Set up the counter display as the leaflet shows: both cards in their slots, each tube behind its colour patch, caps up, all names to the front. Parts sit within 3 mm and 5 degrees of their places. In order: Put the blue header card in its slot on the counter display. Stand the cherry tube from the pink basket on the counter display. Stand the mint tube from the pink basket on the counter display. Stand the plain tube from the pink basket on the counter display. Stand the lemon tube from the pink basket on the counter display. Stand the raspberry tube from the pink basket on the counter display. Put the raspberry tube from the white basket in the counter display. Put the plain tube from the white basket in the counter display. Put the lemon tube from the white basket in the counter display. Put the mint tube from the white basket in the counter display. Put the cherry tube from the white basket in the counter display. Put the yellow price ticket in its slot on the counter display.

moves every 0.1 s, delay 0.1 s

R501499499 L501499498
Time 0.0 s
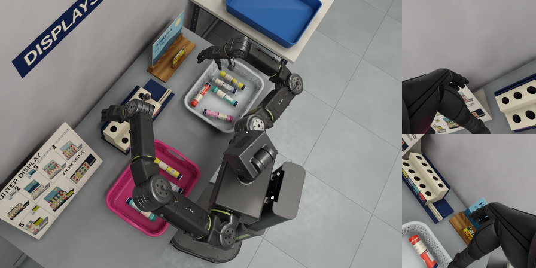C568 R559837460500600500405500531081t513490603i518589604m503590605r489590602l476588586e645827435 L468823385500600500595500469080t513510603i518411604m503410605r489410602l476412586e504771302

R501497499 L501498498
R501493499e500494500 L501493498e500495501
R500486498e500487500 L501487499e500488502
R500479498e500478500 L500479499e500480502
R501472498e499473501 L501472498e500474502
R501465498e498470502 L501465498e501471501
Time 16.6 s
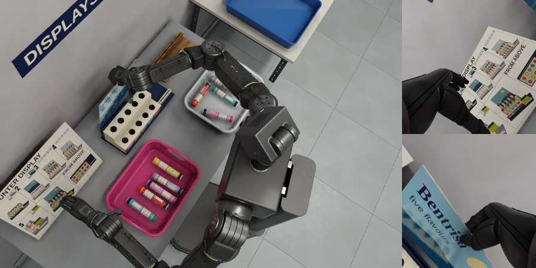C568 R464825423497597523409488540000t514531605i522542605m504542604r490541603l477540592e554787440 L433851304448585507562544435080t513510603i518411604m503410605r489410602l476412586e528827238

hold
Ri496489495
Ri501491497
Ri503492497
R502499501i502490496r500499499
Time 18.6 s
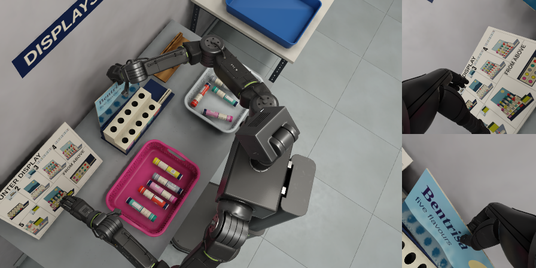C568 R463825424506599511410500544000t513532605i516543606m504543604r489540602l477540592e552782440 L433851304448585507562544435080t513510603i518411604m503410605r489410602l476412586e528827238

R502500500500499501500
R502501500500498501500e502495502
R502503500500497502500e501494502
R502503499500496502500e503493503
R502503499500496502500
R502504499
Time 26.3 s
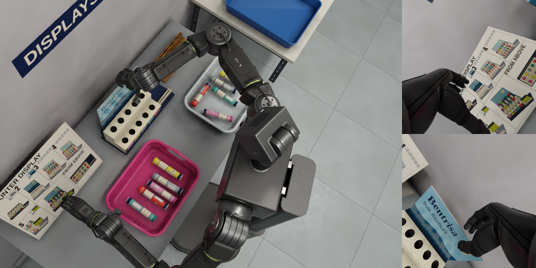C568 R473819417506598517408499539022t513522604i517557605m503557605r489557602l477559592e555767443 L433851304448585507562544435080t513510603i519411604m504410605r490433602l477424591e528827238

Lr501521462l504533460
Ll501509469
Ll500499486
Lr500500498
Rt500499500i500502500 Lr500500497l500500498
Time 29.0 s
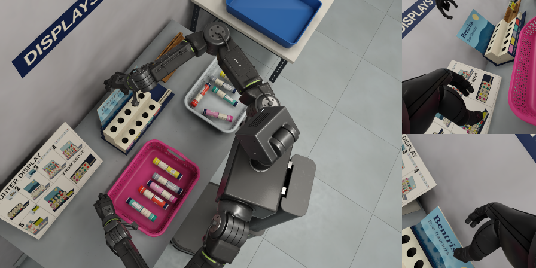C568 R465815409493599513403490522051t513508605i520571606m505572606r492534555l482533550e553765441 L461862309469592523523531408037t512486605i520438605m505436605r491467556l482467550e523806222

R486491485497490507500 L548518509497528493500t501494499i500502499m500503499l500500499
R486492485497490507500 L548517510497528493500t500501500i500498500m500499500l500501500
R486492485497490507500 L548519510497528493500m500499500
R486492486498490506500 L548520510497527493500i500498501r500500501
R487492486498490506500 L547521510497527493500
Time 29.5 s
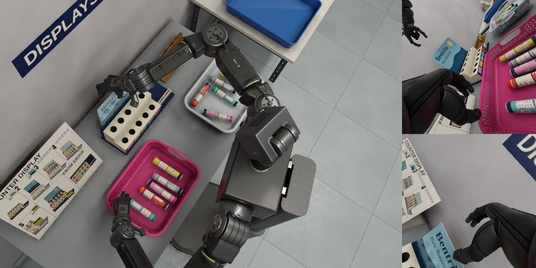C568 R458812403483598508402482510054t512506605i520573605m505573605r492534556l482533550e551766440 L479870312487595527492526404033t513483604i520438605m505437605r491467555l482468550e523809224

R487492487498491506500 L548522510497527493500
R488492487498492506500 L547524510496527493500
R489493488498492506500 L547526511496527493500
R490493489498492505500 L543530511496524493500
R491494490499493505500 L538534511497521494500
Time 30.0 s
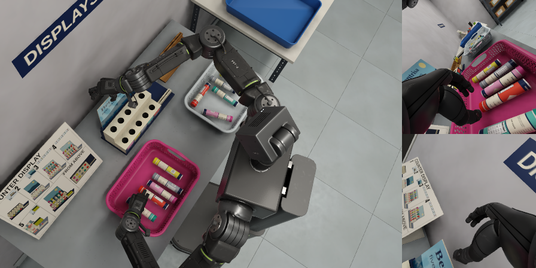C568 R453809397475597503403475499054t512506605i520573605m505573605r492534556l482533550e549767439 L498879317505597524461524411034t513484604i520437606m505437605r491467556l482468550e522816231

R492494491499494504500 L530536509498516496500
R492495492499494504500 L521535508e499518522
R494495493 L513528505499505499500
R497497495499497502500 L506518503
hold
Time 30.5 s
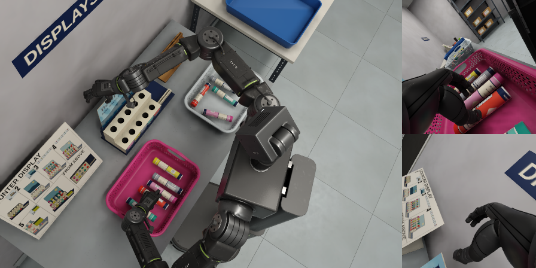C568 R449807394471596500405471492054t512506605i520573605m505573605r492534556l482533550e548768438 L507892320513597520447524419034t513484604i520437606m505437605r491467556l482468550e522823238

hold
R501499500
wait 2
L501500501
L502502501
L502504502
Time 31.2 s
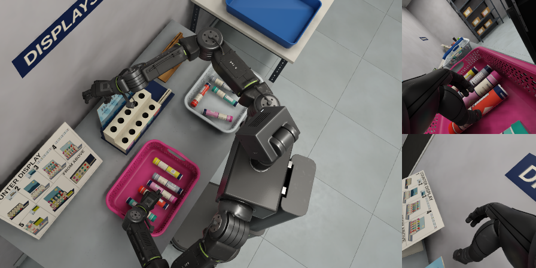C568 R449807394470595499405470491054t512506605i520573605m505573605r492534556l482533550e548768438 L507894320513597520447524419034t513484604i520437606m505437605r491467556l482468550e522823239

L502506502500501499500
L502507502
L502506502
L502506502
L502506502
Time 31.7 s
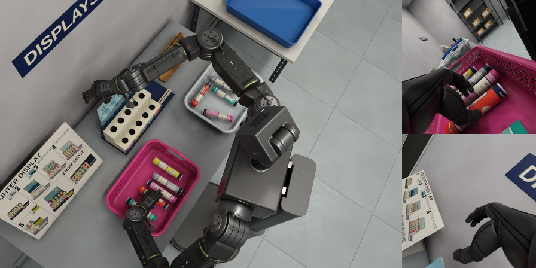C568 R449807394470595499405470491054t512506605i520573605m505573605r492534556l482533550e548768438 L508897321514597520446524419034t513484604i520437606m505437605r491467556l482468550e522825241

L502507502
L502507501
L502507501
L502506501
L502506502
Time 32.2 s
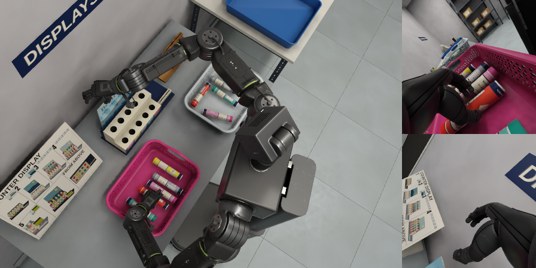C568 R449807394470595499405470491054t512506605i520573605m505573605r492534556l482533550e548768438 L508899322514597520446524419034t513484604i520437606m505437605r491467556l482468550e523826242

L502506501
L502507501
L502507501
L502507502
L502506502
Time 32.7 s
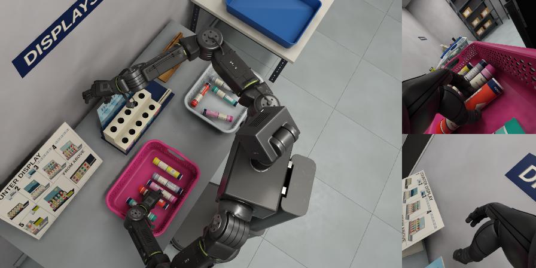C568 R449807394470595499405470491054t512506605i520573605m505573605r492534556l482533550e548768438 L509902322514597520446524419034t513484604i520437606m505437605r491467556l482468550e523827244

L502505501
L502503500
hold
hold
L501500500m500500501
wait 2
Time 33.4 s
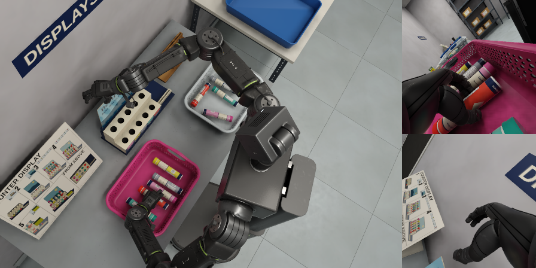C568 R449807394470595499405470491054t512506605i520573605m505573605r492534556l482533550e548768438 L509903322514597520446524419034t513484604i520437606m505437605r491467556l482468550e523828245

L502500500
hold
hold
hold
Lt500498500i500503500m500503500
Lt500492501i500509500m500509500
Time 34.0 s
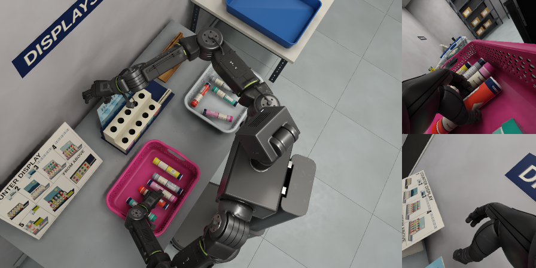C568 R449807394470595499405470491054t512506605i520573605m505573605r492534556l482533550e548768438 L509904322514597520446524419033t513483604i520438606m505438606r491467556l482468550e524828245

Lt500490501i500506500m500506500
Lt500498500i500506500
Lt501491497i499505498m500505497r500499499l500499499
Lt502480493i498510497m500510496r500500498l501499498
L500497500t503471489i498513495m499513494r500500497
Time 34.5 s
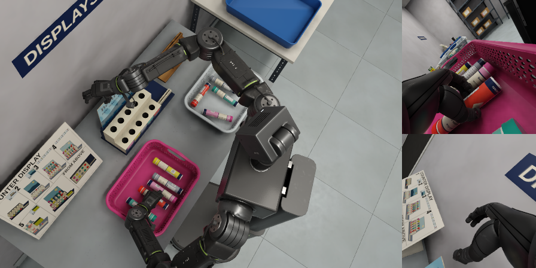C568 R449807394470595499405470491054t512506605i520573605m505573605r492534556l482533550e548768438 L509904322514597520446524419024t513480605i520443605m505444605r491466555l482467549e524828245

L500485500t503473490m499512495l501500498
L499471500500500501500t503473490i499514496m499513495r500500498l500500498
L496456504500500506500r500500498l500500498
L493449509501500511500i498514496r500500498l500500498
L490452516502500517500
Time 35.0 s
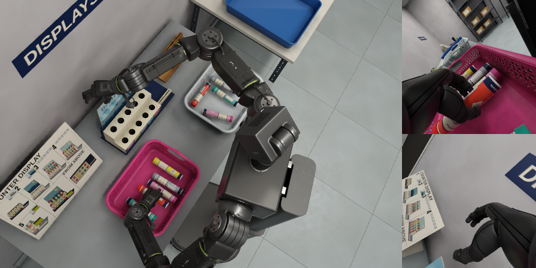C568 R449807394470595499405470491054t512506605i520573605m505573605r492534556l482533550e548768438 L508893323510598519445521419023t513479604i520443605m505443605r492467551l482467546e522824240

R502500500 L487460522503500521500r500500498l500499498
R505503500500501499500 L486471526503499524500
R509507499 L485478528503499525500e490496505
R513510498501502497500 L486483529503499526500t502474491r500499498l500499499
R516513497501502497500 L486485529504500526500
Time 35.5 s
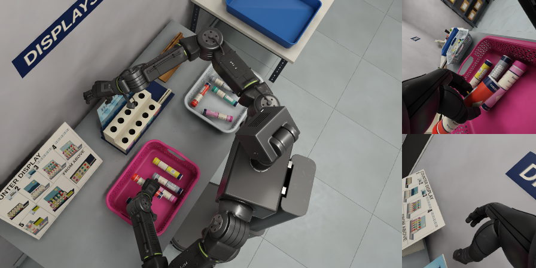C568 R451809394471596499405471492054t512506605i520573605m505573605r492534556l482533550e548768438 L501882333480596522442506419023t513479604i520443605m504444605r492466549l482466544e518820239

R517515497501503496500e504502502 L486487529504500526500
R519517497501503495500e503502502 L486488529504499526500
R521518497501503495500e504503503 L485490529503499526500
R522520497501504494500e504504503 L486492529503499526500t501473490r500499499l500500499
R523521496501504494500 L485493529503499526500
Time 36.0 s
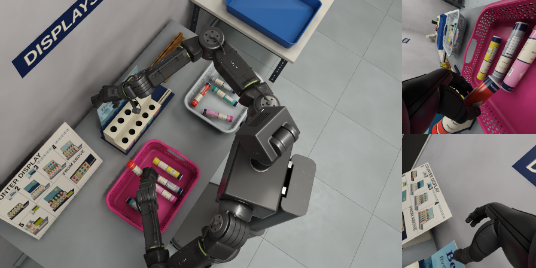C568 R458816393477597502403477495054t512506605i520573605m505573605r492534556l482533550e550770440 L494877344449582525443489419023t513479604i520443605m504444605r492466548l482465543e519825245

R523522496501504494500 L485493528503499527500
R524523496501504494500 L485494528503499527500
R524523496501504494500 L485495528503499527500
R523523496501504494500 L485495529503499527500
R522523495500504495500 L485495529503499526500
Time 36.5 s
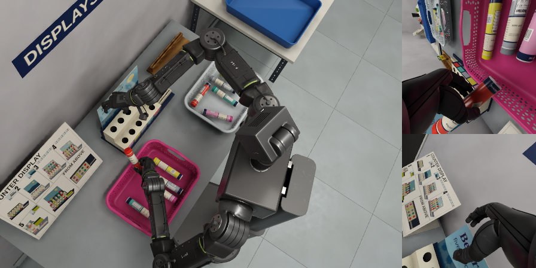C568 R466824392485599504401485501054t512506605i520573605m505573605r492534556l482533550e552773441 L486874355424559527450473417023t512479604i520443605m504443605r492465547l481465542e523832254

R520523495500503495500 L485496529503499526500
R519523495501503495500 L484496528503499526500
R517522495501503496500 L484496528503499526500
R515522495501502496500e498507498 L485496527502499526500
R511521494500502497500 L486496526502499524500
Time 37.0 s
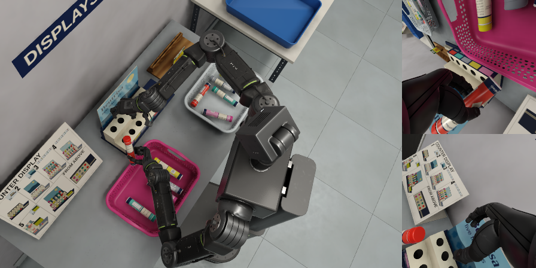C568 R473834390491599505401491505054t512506605i520573605m505573605r492534556l482533550e552777441 L479872367408529527463462416023t512479604i520443605m504443605r492465547l481465542e530839265

R508520494 L488496524502499522500
R506519494500501498500 L491494522502500518500
R504517494 L494492519501500514500
R502515494 L497493513500500509500
R501514494
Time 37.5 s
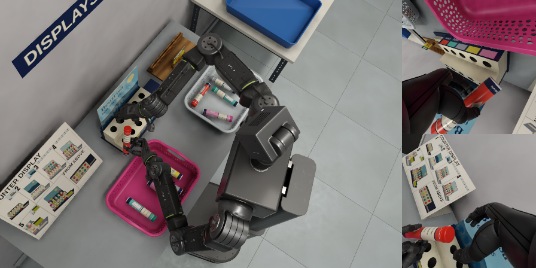C568 R476841389494600506400493506054t512506605i520573605m505573605r492534556l482533550e551780440 L474868375404506527473455415023t512479604i520443605m504443605r492465547l481465542e537843276

hold
R500505497 L500499499500500501500
hold
hold
hold
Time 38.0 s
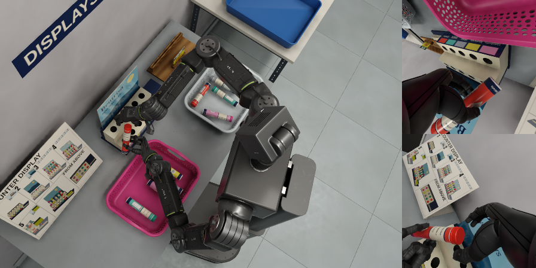C568 R475844388494600506400493506054t512506605i520573605m505573605r492534556l482533550e550781439 L474868376404504527474455415023t512479604i520443605m504443605r492465547l481465542e537843277

hold
hold
L501499499
R501499498
L501498498
hold
hold
L501499499
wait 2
R501504495501500501500t500505500i500495500m500494500
R501508492502500502500t500511500i500489500m500489500
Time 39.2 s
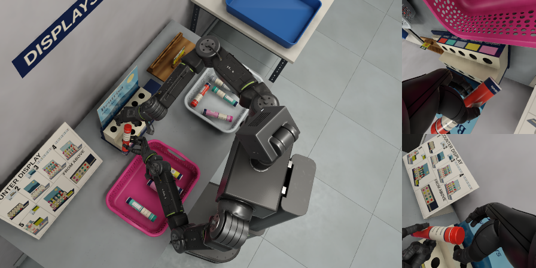C568 R475844388494600506400493506054t512506605i520572605m505573605r492534556l482533550e550782439 L474868376404504527474455415023t512479604i520443605m504443605r492465547l481465542e537843276

R501510490t500511500i500489500m500488500
R501509492502500502500t500511500i500488500m500488500
R501506494t500511500i500488500m500489500
Rt500509500i500494500m500495500
Rt501505499i500498499m500499499r500500499l501500499
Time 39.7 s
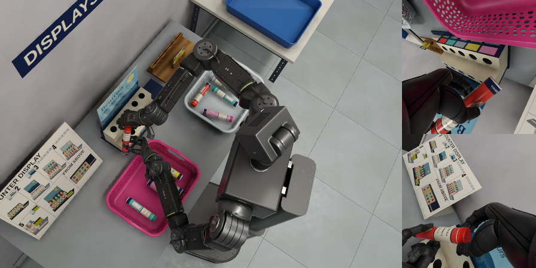C568 R475847385491599508401491506026t512518606i520557606m505557606r492534556l482533550e549784437 L474868376404504527474455415023t512479604i520443605m505443605r492465547l481465542e537843276

Rt502513496i499495498m500495497r500500498l501500498
Rt503521493i498491497m500491496r500500497
Rt503521493i498490497m500490496l500500498
Rr500500498l500500498
Ri499489497r500500498
Rr500500498l501500498 Lt502480494i499511497m500510497r500499500
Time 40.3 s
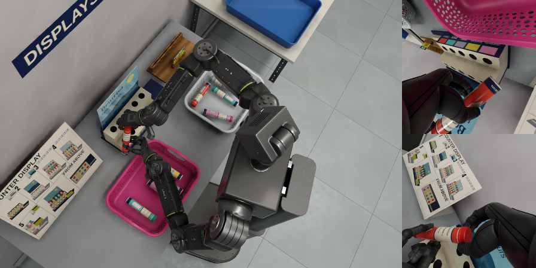C568 R475847385491599508401491506025t512520604i520557605m506557605r492534552l482533547e549784437 L474868376404504527474455415023t512479604i520443605m505443605r492465547l481465542e537843277

Rr500500498 Lt500493498i500504499m500503499
L502499499t500501500i500499500m500499500r500501500
Rr500500498l500500498 Lr500501500
L504499498t499501500i499498500m500499500
L512499494t499502500i500498500m500498500
R500499500500499501500r500501498l500501499 L522499488500500498500t499505500i500495500m500495500r500500501l500500501
R498498505502497501500 L529500477500500493500t500504500i500497500r500501503l500501503
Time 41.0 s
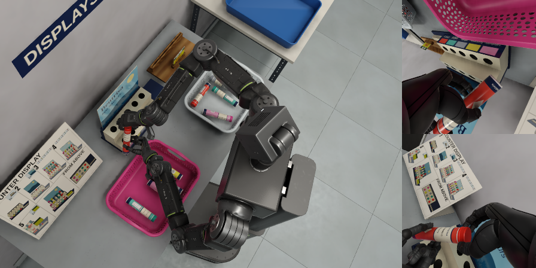C568 R475847385491599508401491506025t513520604i521557605m506557605r492533549l482533544e549785437 L476868375404504527474455415029t512482605i520440606m505440606r492465547l481465542e539844275

R497497512505494502500 L531501467499500487500t500502500r499499504l501502504
R500495519508489503500e510490509 L527503459498500482500t501500500m500500499r500501505l500501503
R506494524511485504500e517487514 L522505455498500479500
R512493527513483505500e523487517 L517506453498500477500r500501503l500500501
R517493529514481505500e528487519 L513506453498500477500l501500501
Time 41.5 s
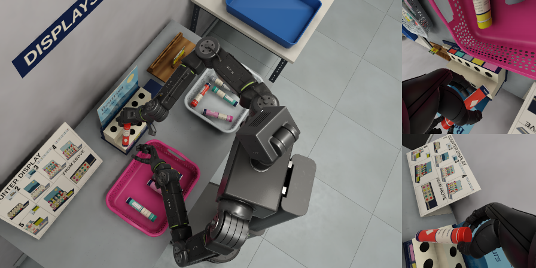C568 R475846391486598515401487493025t513520604i521557605m506557605r492534548l482534543e553781441 L486869362407523527465459415035t513485605i520437606m505437605r492466553l481467547e538841259

R519492530515481505500e531488519 L510506453497500476500r500500502l501500501
R521492530515480505500e533488518 L509507454497500476500l500500501
R521493530515481505500e535490517 L507507454497499476500l500500501
R521493531515481505500e538489517 L506508454497499476500l500500501
R521494531515481505500e538489515 L505508454498499476500l500501502
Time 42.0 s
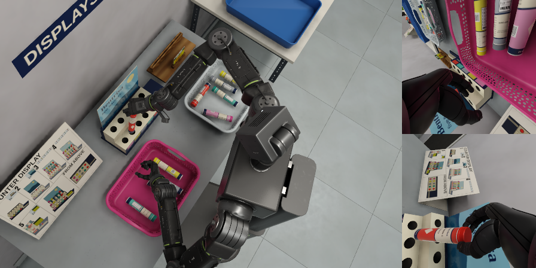C568 R481843403474592529407484465025t513520604i521557605m506557605r492534548l482534543e566777448 L491873345418551526454470416035t513485605i520437606m505437605r492467555l482467548e531831242

R522494531515480505500 L505508455498500476500l500500501
R522494531515480506500 L504509455498500476500l500500501
R522494531515480506500 L503510455497500476500
R521495531515481506500 L502512455497500475500
R521496532515481505500 L501514456497500475500e484465479
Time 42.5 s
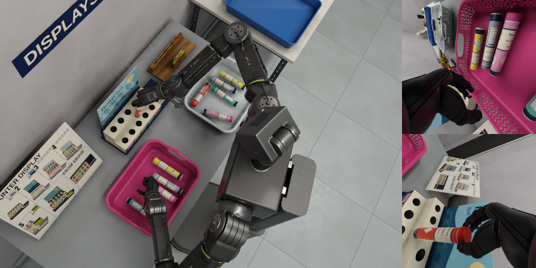C568 R489841416458583537421487439025t513520604i521557605m506557605r492534548l482534543e582774453 L494878328438575524447483417035t513485605i520437606m505437605r492467555l482467550e524817230

R519497531515482505500 L500516458498499476500
R518499530514482505500 L499518461498499478500
R515501528513484504500 L496523469498499482500
R512504527511486504500 L495528477499499486500
R505510523509489503500 L493530488499499491500
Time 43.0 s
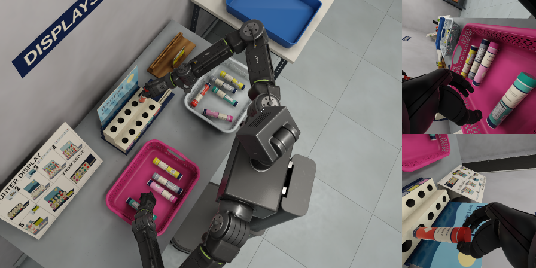C568 R495840428443572540439496421025t513520604i521557605m506557605r492534548l482534543e594772454 L494885313462590522444497417035t513485605i520437606m505437605r492467555l482467550e521810226

R499515518 L494528495
R497513511 L496520499
L498511499500500499500
hold
hold
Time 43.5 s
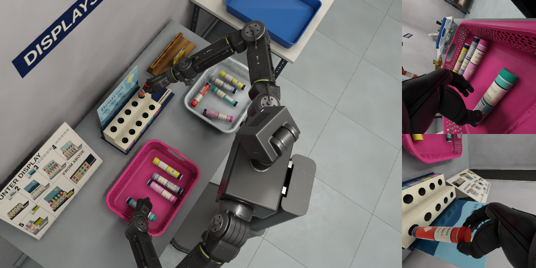C568 R494844434439568539445499416025t513520604i521557605m506557605r492534548l482534543e594774454 L492894312468592521444500417035t513485605i520437606m505437605r492467555l482467550e521813229

hold
hold
R500500499501499500500
R500502500501497500500 L500502500
R500503500501495500500 L500504501
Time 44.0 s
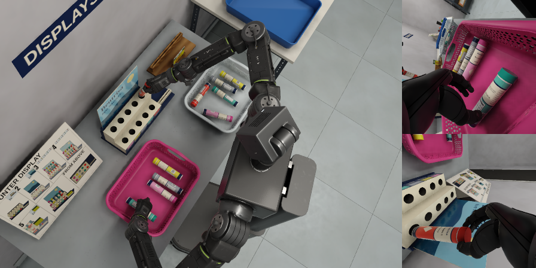C568 R494845434438568540446500416025t513520604i521557605m506557605r492534548l482534543e593774454 L493894311468592522444500417035t513485605i520437606m505437605r492467555l482467550e521813229

R501505500 L499506501
R501505500 L499506502500500501500
R502504498499499499500 L499506502
R502501498499500498500 L499506502
R502499498498500496500 L499506501
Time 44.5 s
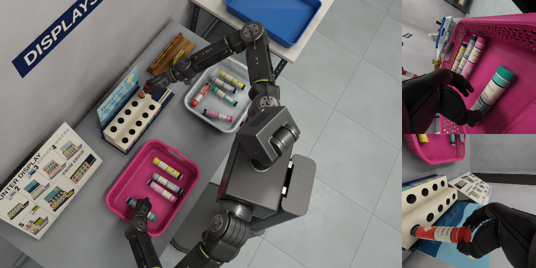C568 R494847434437568537449500414025t513520604i521557605m506557605r492534548l482534543e592774454 L492896312468592521444500417035t513485605i520437606m505437605r492467555l482467550e521815231

R500498499497500495500 L499506501
R498499500496500494500 L499506500
R496499502496500494500 L499505500
R495499504497500494500 L499504501
R494499505497500495500 L499503501
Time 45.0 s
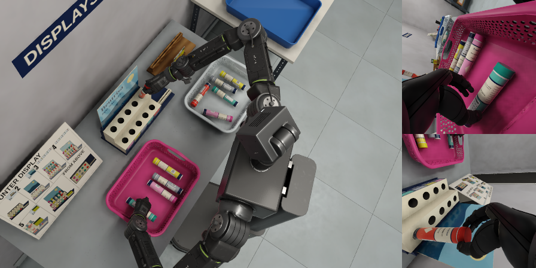C568 R494847434441573534449500414025t513520604i521557605m506557605r492534548l482534543e588770454 L491899313467592521444500417035t513485605i520437606m505437605r492467555l482467550e521816232

R494499505497500496500 L499503500
R494500504497500496500 L500503500
R494500504497500496500 L500503500
R494500504498500496500e485492497 L500503500
R494500504498500496500e485496497 L499504500
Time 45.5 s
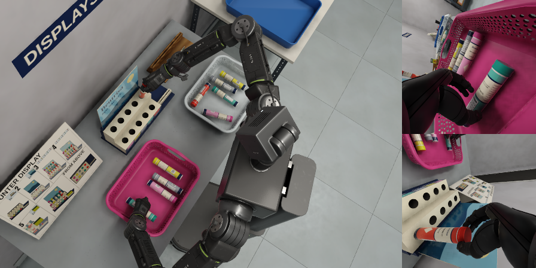C568 R491847436446579531449499414025t513520604i521557605m506557605r492534548l482534543e581764453 L491900313467592521444500417035t513485605i520437606m505437605r492467555l482467550e521817233

R494501504498500496500e487496497 L499504500
R495502503497500496500e486499497 L499504501
R495502503498500496500e487499497 L499504501
R495502503498500496500e488499497 L499504501
R495502503498500496500e485497496 L499504500
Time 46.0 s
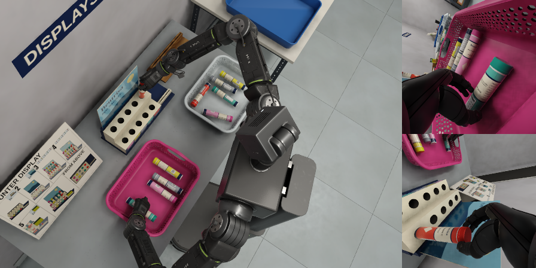C568 R488848438451582528449499414025t513520604i521557605m506557605r492534548l482534543e576763452 L490902314467592522444500417035t513485605i520437606m505437605r492467555l482467550e521819234

R495503503498500496500e486498496 L499504500
R495503503498500497500 L500504501
R496504503498500497500 L500503501
R496504502498500497500
R498505501
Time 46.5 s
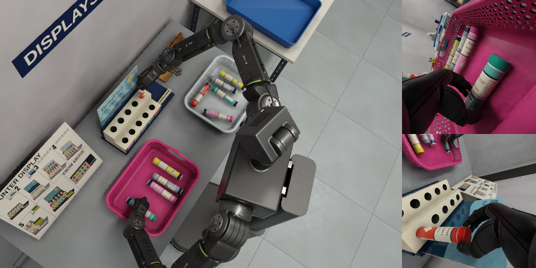C568 R486850439455585526450499414025t513520604i521557605m506557605r492534548l482534543e572763450 L489904314467592521444500417035t513485605i520437606m505437605r492467555l482467550e521820236

R499506500 L501500499
R501507500
R501507500e500511501
R501507500e501511501
R501507500e500512501
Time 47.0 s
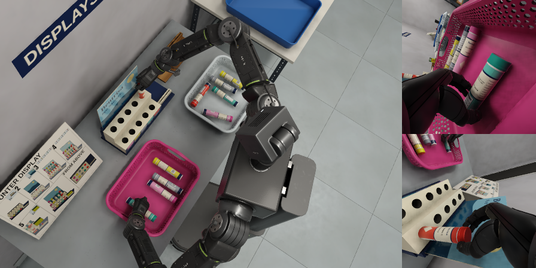C568 R486853439456587525450499414025t513520604i521557605m506557605r492534548l482534543e571766450 L489904314467592521444500417035t513485605i520437606m505437605r492467555l482467550e521820236

R501507499e501511501
R501507499t501519494i498489496m499491497r500501499l500501499e500509500
R501507499
R501506499
R501506499
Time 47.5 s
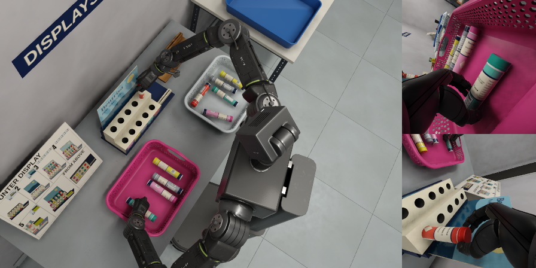C568 R486856440456586525450499414025t513520604i520557605m505557605r492535547l482535543e571769450 L489904314467592521444500417035t513485605i520437606m505437605r492467555l482467550e521820236

R501506499
R501505499
hold
hold
hold
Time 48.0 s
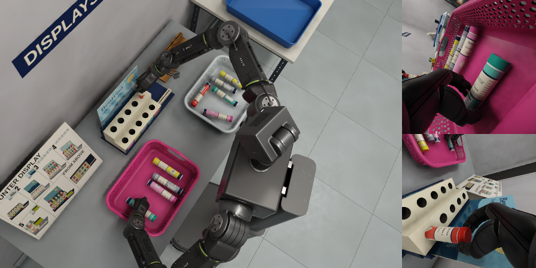C568 R486858440456586525450499414025t513520604i520557605m505557605r492535547l482535543e571771450 L489904314467592521444499417035t513485605i520437606m505437605r492467555l482467550e521820235

Rt501518495i498490497m500492497r499501500 Lt500499500i500502500
Rt500508498i499496499m500496499 Lt500493500i500508500m500506501
R502498499t500499500i501500500m500501500r500499500 Lt500489500i500509500m500511501
R502496499i500501500r501499500 Lt500493500m501507500
R502488497t500499500i500502500m500502500 Lt500498499i500503499m500501499
R502478494500499501500t500499500i500502500m500502500 L500497499t501488497i499507498m500505497r500500499l501500499
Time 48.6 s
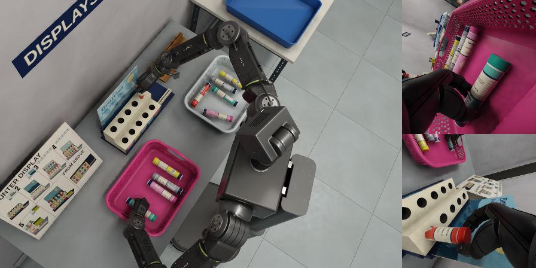C568 R486858439456586525450499414029t513517604i520558605m505559605r492535547l482535542e571770450 L489904314467592521444500417025t513481605i520443606m505443606r492467555l482467550e521820235

R500471483501496502500t500497500i500504500m500504500 L501485499t502477493i499511497m499509496r500500498l501500498
R497469470503493502500t500491500i500509500m500510500r500499502l500499503 L502469499500499499500t503472490i498514496m500512495r500500497
R494474457504489504500t500489500i500512500m500512500r499499505 L502453503500497495500i498514495l500500498
R493479448505486505500t500492500r499499504l500498505 L499443508499494490500t502473490i498515495m500513495r500500498l500500498e486474488
R493485442505484506500l500499502 L494446514499491485500r500500498e483479498
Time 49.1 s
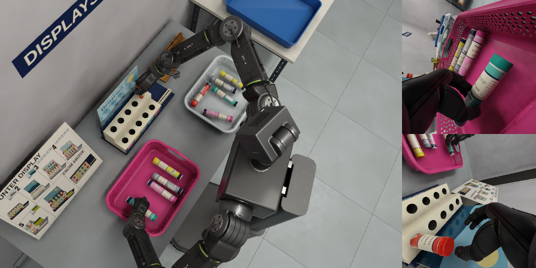C568 R485849432453585524455500411046t513510604i520568605m505568605r492534549l482534545e571763450 L490897314468592521445500416022t513479604i520444606m506443605r492467553l482467548e520816232

R493488440505483507500r500501503l500500501 L491454520498488481500r500500498l501499498e481487508
R495490438505483507500l501500501 L489465524498487478500e481495516
R498491438505483507500r500501503 L488472526498486477500t503473489r500500498l500500498
R500491437505483508500r500500502l500500501 L487477526498486476500
R503491438504483508500l500500501 L486480526498485476500
